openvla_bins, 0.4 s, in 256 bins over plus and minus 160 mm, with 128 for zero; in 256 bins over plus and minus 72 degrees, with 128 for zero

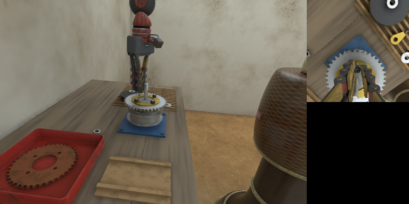R -51 -61 661, -6 91 40, 67 -26 69, 13. Camera 356, 6 -91 -40

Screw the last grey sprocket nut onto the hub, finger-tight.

126 133 130 127 128 128 17
